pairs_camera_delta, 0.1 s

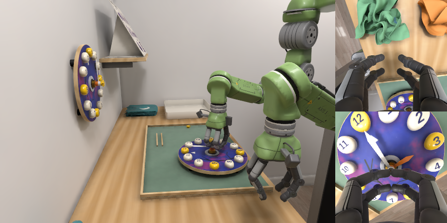R 191 141 882, 2 96 29, 60 -25 76, 0, tips 19 -8 127, 18 8 127, -18 8 129, -18 -8 129. L 246 187 537, 2 96 29, -99 -1 12, 29, tips 19 23 147, 18 -23 146, -18 -23 146, -18 22 146. Base. Camera 463, -2 -96 -29

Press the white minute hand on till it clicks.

R: position x=+1 y=+2 z=+0 rotation rx=-0.1 ry=-0.1 rz=-0.3 grip=+3 thumb thumb_x=+0 thumb_y=-1 thumb_z=+1 index index_x=+0 index_y=+0 index_z=+1 middle middle_x=+0 middle_y=+0 middle_z=+0 ring ring_x=+0 ring_y=-1 ring_z=+0 | L: position x=+0 y=+0 z=+0 rotation rx=+0.0 ry=+0.0 rz=-0.1 grip=-1 thumb thumb_x=+0 thumb_y=-1 thumb_z=+0 index index_x=+0 index_y=+0 index_z=+0 middle middle_x=+0 middle_y=+0 middle_z=+0 ring ring_x=+0 ring_y=+0 ring_z=+0 | base forward=+0 left=+0 turn_left=+0.0
